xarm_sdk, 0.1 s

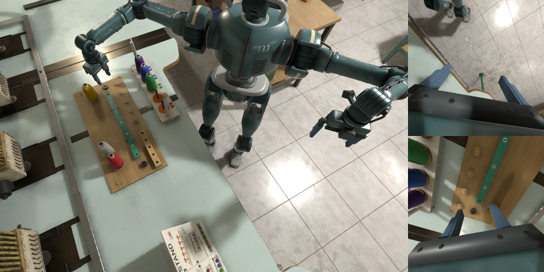R 220 -651 171, 0 1 -100, 99 -16 0, 58. L 362 359 386, 0 0 -100, 0 100 0, 110. Base. Camera 825 32 1068, -44 -11 -89, -29 96 3
right.set_servo_cartesian([220.0, -650.8, 171.4, -179.9, -0.4, 80.7])
right.set_gripper_position(449)
left.set_servo_cartesian([362.5, 358.8, 386.0, -179.9, 0.0, 180.0])
left.set_gripper_position(850)
base.move(0.0, 0.0, 0.0)

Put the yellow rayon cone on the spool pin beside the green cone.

right.set_servo_cartesian([238.3, -701.9, 163.7, -180.1, 0.1, 77.8])
left.set_servo_cartesian([362.5, 358.7, 385.5, -179.9, 0.0, 180.0])
